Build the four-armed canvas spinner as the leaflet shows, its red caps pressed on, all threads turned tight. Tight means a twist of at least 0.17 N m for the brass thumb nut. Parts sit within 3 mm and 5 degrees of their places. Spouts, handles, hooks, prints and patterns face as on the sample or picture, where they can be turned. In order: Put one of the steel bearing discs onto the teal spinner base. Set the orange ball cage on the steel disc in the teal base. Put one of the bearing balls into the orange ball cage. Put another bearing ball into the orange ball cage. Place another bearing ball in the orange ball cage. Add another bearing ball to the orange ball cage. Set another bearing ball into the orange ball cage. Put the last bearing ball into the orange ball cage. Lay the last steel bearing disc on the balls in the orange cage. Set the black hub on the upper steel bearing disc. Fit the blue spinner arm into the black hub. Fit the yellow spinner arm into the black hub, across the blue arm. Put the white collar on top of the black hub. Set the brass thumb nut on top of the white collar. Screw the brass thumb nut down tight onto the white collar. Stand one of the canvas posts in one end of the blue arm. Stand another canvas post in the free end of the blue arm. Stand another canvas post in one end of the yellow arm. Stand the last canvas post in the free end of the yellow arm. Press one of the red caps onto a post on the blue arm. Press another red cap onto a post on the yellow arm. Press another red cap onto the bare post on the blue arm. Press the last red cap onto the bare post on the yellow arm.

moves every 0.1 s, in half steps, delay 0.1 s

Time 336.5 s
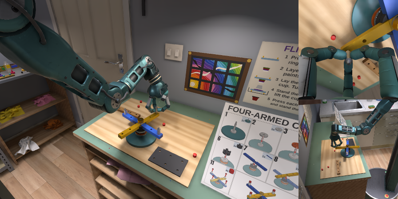C530 R506612415494600495405496530010t500487635i512507635m489506636e462564365

R500524500497500501500
R498526499
R500524500
R500518500
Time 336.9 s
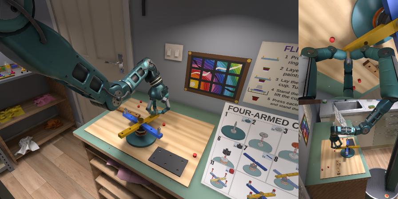C530 R506616415492599493405495530010t500487635i512507635m489506636e463563366

hold
R500508500
R500498500501500498500
R498494499504500493500
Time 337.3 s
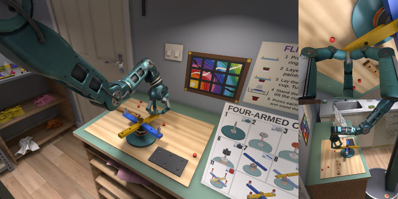C530 R506616415493600494405495530010t500487635i512507635m489506635e463563366

R498492499508500490500
R498490499509500491500
R499492497507500492500
R498496499
